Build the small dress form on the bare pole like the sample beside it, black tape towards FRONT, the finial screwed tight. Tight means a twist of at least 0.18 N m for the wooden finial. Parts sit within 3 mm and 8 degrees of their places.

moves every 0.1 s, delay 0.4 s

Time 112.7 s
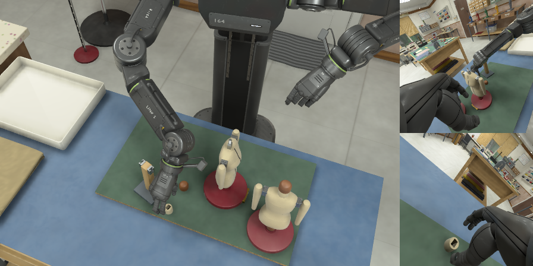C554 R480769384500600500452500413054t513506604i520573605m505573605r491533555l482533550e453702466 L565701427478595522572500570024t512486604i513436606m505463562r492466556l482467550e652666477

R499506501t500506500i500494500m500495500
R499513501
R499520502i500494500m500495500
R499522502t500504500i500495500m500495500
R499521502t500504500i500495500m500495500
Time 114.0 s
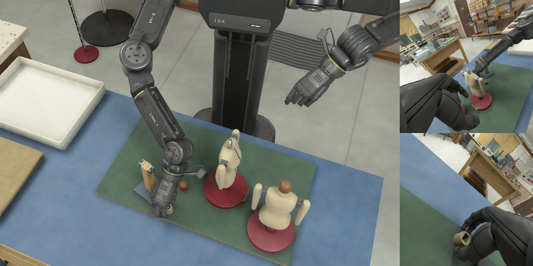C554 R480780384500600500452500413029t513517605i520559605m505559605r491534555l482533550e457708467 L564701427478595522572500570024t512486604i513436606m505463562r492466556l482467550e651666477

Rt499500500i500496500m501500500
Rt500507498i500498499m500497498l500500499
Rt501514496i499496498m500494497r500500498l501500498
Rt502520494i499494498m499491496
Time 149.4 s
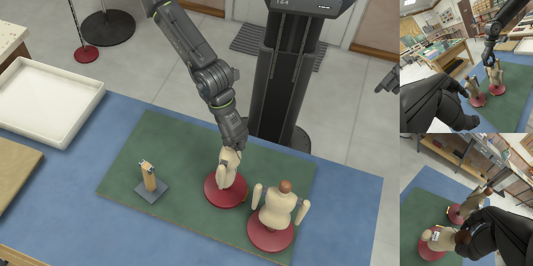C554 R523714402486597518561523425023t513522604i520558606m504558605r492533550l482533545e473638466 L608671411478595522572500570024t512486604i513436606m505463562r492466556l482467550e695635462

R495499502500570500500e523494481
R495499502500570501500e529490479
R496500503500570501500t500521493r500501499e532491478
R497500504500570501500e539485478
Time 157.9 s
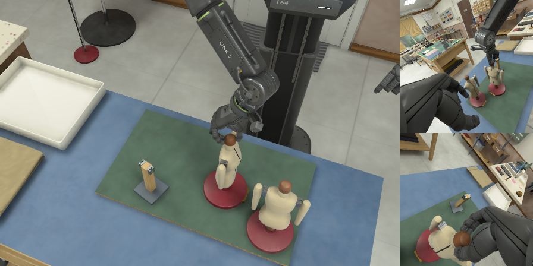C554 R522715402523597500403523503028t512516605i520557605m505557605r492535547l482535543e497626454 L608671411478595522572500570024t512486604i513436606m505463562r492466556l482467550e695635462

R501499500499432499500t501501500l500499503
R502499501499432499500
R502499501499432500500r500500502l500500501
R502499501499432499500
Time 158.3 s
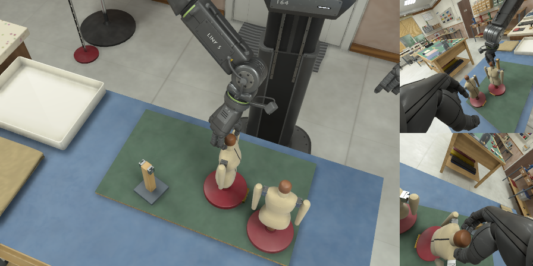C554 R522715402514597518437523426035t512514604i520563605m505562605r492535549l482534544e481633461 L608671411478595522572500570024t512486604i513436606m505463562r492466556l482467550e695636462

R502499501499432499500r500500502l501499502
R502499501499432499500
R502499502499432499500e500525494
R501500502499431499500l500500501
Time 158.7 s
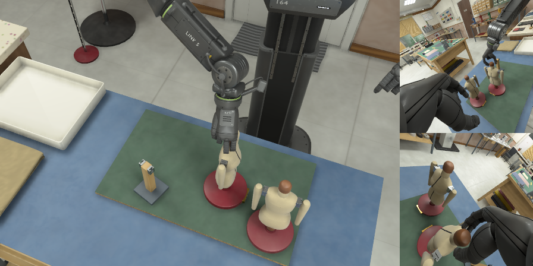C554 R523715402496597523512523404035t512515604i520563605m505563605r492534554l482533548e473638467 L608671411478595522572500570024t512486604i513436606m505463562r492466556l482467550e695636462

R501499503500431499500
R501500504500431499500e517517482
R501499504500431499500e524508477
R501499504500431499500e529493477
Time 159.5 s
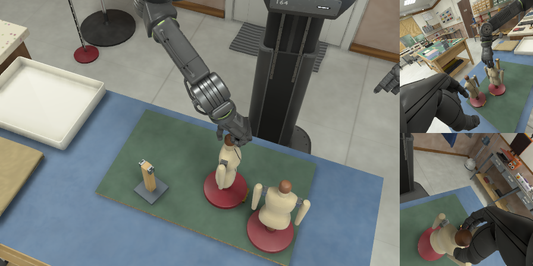C554 R523715402477597498597523510035t512515604i520563605m505563605r492534555l482532550e476650462 L608671411478595522572500570024t512486604i513436606m505463562r492466556l482467550e695636462

R496498502500452501500e538471487
R497498501500470501500e526481493
hold
hold
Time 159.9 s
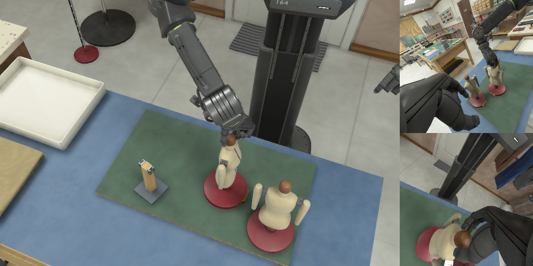C554 R523715403487598482559522578035t512515604i520563605m505563605r492534555l482532550e488643454 L608671411478595522572500570024t512486604i513436606m505463562r492466556l482467550e695635462

hold
hold
hold
hold
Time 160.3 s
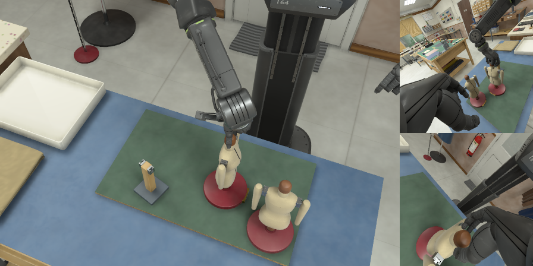C554 R523715403496597478520522595035t512515604i520563605m505563605r492534555l482532550e498635451 L608671411478595522572500570024t512486604i513436606m505463562r492466556l482467550e695635462

R500499502500502500500t500505500i500495500m500495500
R499500502500505500500
R499500502500511500500i500495500m500495500
R500500502500518500500t500499500i500495500m500495500e491508502
R501500501499532500500i500495500m499500500
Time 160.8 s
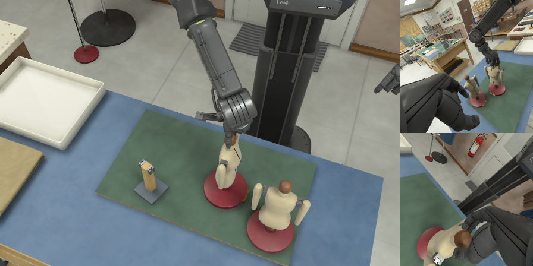C554 R523715403495597478520522595033t512516604i520562605m505562605r492534555l482532550e498635451 L608671411478595522572500570024t512486604i513436606m505463562r492466556l482467550e695635462

R501500500499546500500t501505499i499498499m500499499e477511509
R500500499500559500500t502513498i499495498m500495498r500500498l500501499e470514513
R500500499500566499500t502520495i498491497m500491497l501500498e463517518
R500499499500570499500t502520495i498490497m500490497r500500497l501500498e461517522
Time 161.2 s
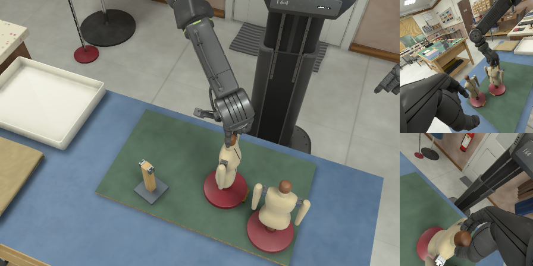C554 R523715403491597479540523589028t512517604i521557606m505558606r492534555l482532550e495636452 L608671411478595522572500570024t512486604i513436606m505463562r492466556l482467550e695636462

R500499498500572499500i498489497m500489497l501500498
R499499498499572499500r500500498l500500498e473499522
R498499498499572499500m499489496r500500498l500500498e480490520
R498500499499572499500i498488497r500500498l500500498e483492518
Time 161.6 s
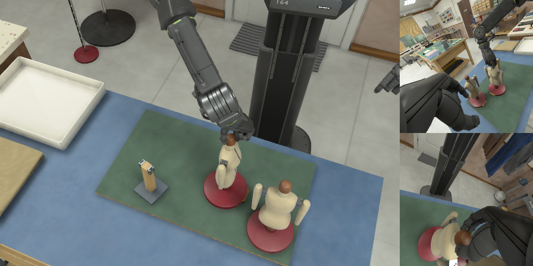C554 R523715403478597491589523538024t512521604i520557605m505558605r492534553l483533548e483641457 L608671411478595522572500570024t512486604i513436606m505463562r492466556l482467550e695635462

R497500499500572499500e487495514
R496500499500572499500r500500498l500501498e491499509
R496500499499572500500e498496503
R496500500499573500500e506493496
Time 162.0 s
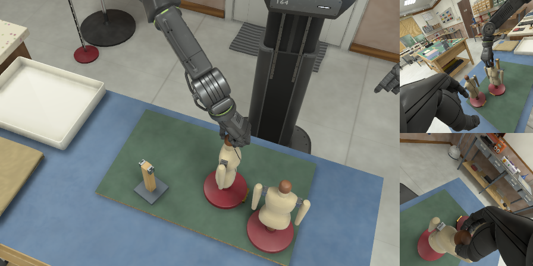C554 R523715402479597510587523456024t512521604i520557605m505558605r492534551l483533546e475639465 L608671411478595522572500570024t512486604i513436606m505463562r492466556l482467550e695636462

R495500501499573500500t501519494r499501498l500501499e514489490
R495500501499573500500e519489486
R495500502499573501500e523493482
R495500503500573501500e528494479
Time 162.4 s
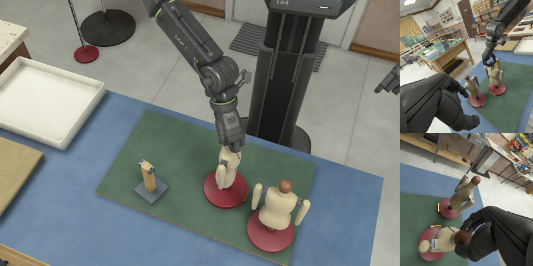C554 R523715402495597523523524405024t513521604i520557605m505557605r492534549l482534544e473637467 L608671411478595522572500570024t512486604i513436606m505463562r492466556l482467550e695635462

R496500504500573501500e531494478
R496500504500572501500e536491478
R497500505500570501500e540486480
R498499505500562501500t500521494i499491497m500492497r500501499e536488484
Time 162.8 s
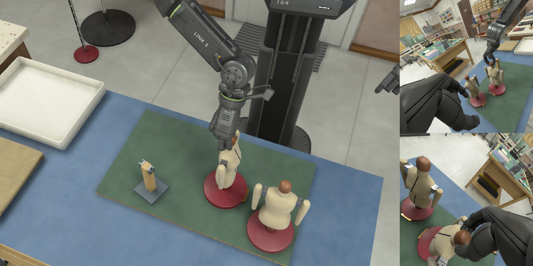C554 R523715402514597518442523422024t513520604i520556605m505557605r491535547l482535543e480634461 L608671411478595522572500570024t512486604i513436606m505463562r492466556l482467550e695635462

R499499505500551500500e532488488
R499499504500533500500
hold
hold
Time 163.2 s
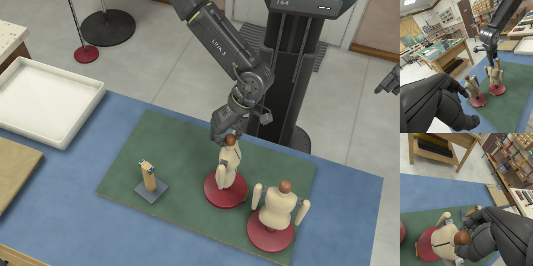C554 R522715402523597502403523491024t513519604i520555605m505556605r491535547l482535543e493630455 L608671411478595522572500570024t512486604i513436606m505463562r492466556l482467550e695635462

hold
hold
R499499502500500500500
hold
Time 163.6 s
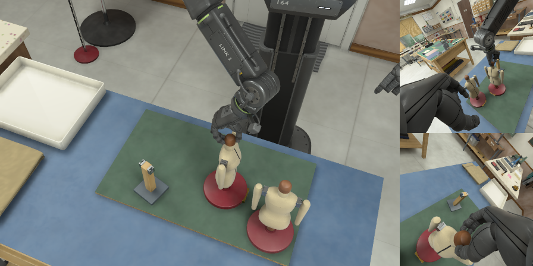C554 R522715402522597496405522520024t512519604i521555605m505556605r491536547l482535543e498628453 L608671411478595522572500570024t512486604i513436606m505463562r492466556l482467550e695635462

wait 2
R499499502499490499500t500513497i499495499m500495499
R499499501499479499500t500502500i500499500m500499500
R499499501499462499500t500499500i500501500m500501500
R499500500500448500500t499499500i500501500m500501500e485495510
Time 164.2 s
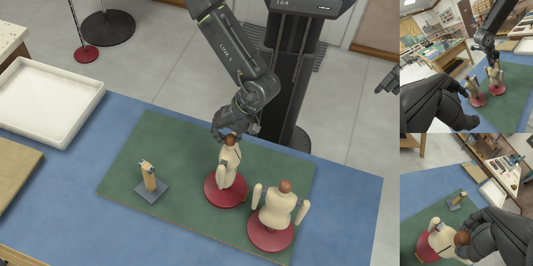C554 R522715402522598496405522521023t512519604i521555605m505556605r491536547l482535543e498628453 L608671411478595522572500570024t512486604i513436606m505463562r492466556l482467550e695635462

R500500499500437500500t499499500i500502500m500502500e472504514
R501500499500431500500t499498500i500502500m500503500e460518517
R501499499500428499500t500497500i500505500m500505500r500500501l500500501e453529520
R501499499499428499500t500498500i499505500r500499503l500499503e454531523
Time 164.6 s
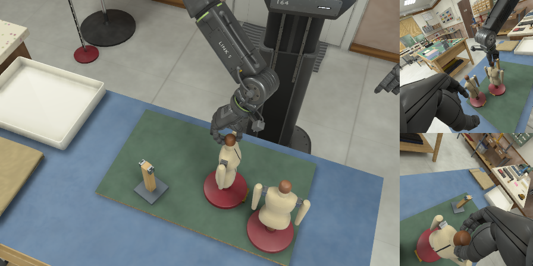C554 R522715402523597500403523501026t513518605i521556605m505557605r491536547l482535543e496627454 L608671411478595522572500570024t512486604i513436606m505463562r492466556l482467550e695635462

R501499499499428499500r500498506l501498504
R502499500499428499500t500501500i499501500m500501500l500499504
R502499501499428499500r500500503
R502499501498428499500r500500503l500500502
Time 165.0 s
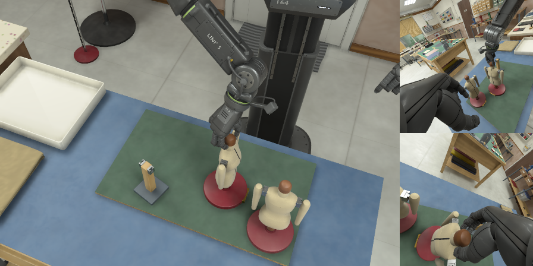C554 R523715402514597519439524424033t512515605i521561605m505561605r491536548l482535543e480634462 L608671411478595522572500570024t512486604i513436606m505463562r492466556l482467550e695635462

R502499501498428499500r500500502
R502499501498428499500r500500502l501500501
R502499502499428499500l501500501e504524491
R502499503500428499500
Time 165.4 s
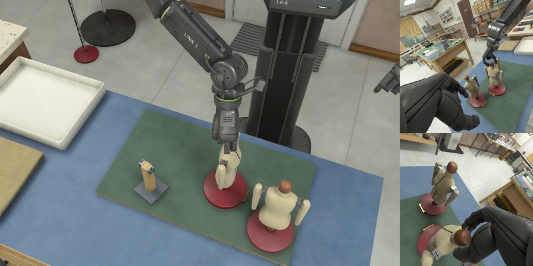C554 R523715402495597524518524405035t512515605i520563605m505563605r492534553l482533548e472640467 L608671411478595522572500570024t512486604i513436606m505463562r492466556l482467550e695635462

R502499503500427499500l500500501e516517483
R501499504500427499500e522513478
R500499504500427499500e528499476
R500499504500428499500e535484474
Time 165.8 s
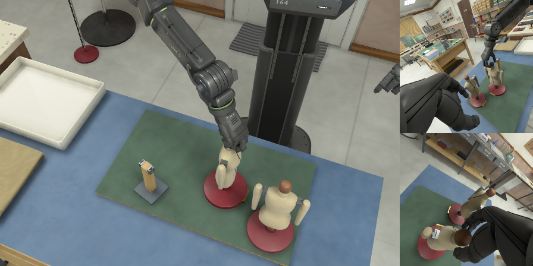C554 R523715402480597514579524443035t512515605i520563605m505563605r492534555l482533549e471646467 L608671411478595522572500570024t512486604i513436606m505463562r492466556l482467550e695635462

R499499503500428499500e540474475
R498498503500429500500e546466476
R497498502500438501500e544466482
R497498502500449501500e539472486
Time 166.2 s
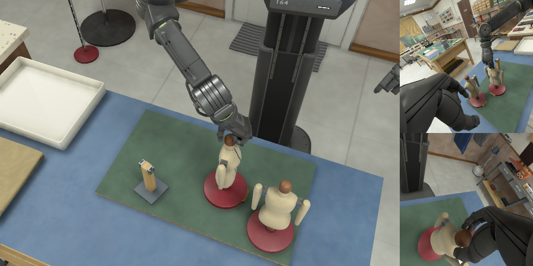C554 R523715403479597492591523534035t512515605i520563605m505563605r492534555l482533550e480649458 L608671411478595522572500570024t512486604i513436606m505463562r492466556l482467550e695635462

R497498502500468501500
Re514491496
hold
R498500501
